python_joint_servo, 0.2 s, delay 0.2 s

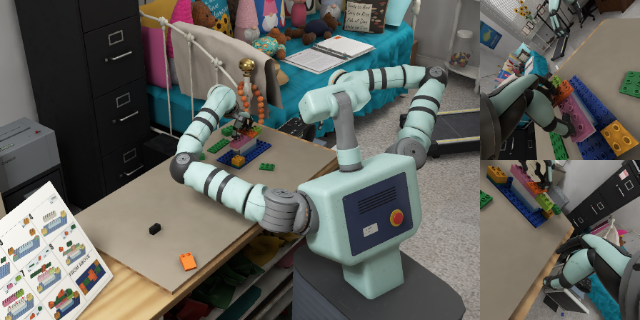R joints 152 88 -111 125 111 -66 65, 523 -179 95, 0 0 -100, 93 37 0, 50, tips 13 8 104, 20 71 106, 5 70 105. L joints 106 55 -53 90 126 -87 17, 598 54 89, 1 0 -100, -37 93 -1, 27, tips 12 -12 91, 14 -67 91, 5 -36 62. Torso joints 86. Base. Camera -897 1015 1092, 72 -46 -53, -54 -84 -1
right.servo_j([2.651, 1.529, -1.932, 2.177, 1.944, -1.152, 1.139])
right.gripper.move(0.050)
right.move_thumb(0.013, 0.008, 0.104)
right.move_index(0.020, 0.071, 0.106)
right.move_middle(0.005, 0.070, 0.105)
left.servo_j([1.848, 0.964, -0.932, 1.573, 2.192, -1.517, 0.302])
left.gripper.move(0.027)
left.move_thumb(0.012, -0.012, 0.091)
left.move_index(0.014, -0.067, 0.091)
left.move_middle(0.005, -0.036, 0.062)
torso.move(0.086)
base.move(0.000, 0.000, 0.000)

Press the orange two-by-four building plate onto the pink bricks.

right.servo_j([2.648, 1.524, -1.932, 2.170, 1.945, -1.151, 1.135])
right.move_thumb(0.012, 0.008, 0.104)
right.move_index(0.019, 0.071, 0.105)
right.move_middle(0.005, 0.071, 0.105)
left.servo_j([1.822, 0.961, -0.937, 1.582, 2.169, -1.501, 0.293])
left.gripper.move(0.028)
left.move_thumb(0.012, -0.011, 0.091)
left.move_index(0.012, -0.068, 0.092)
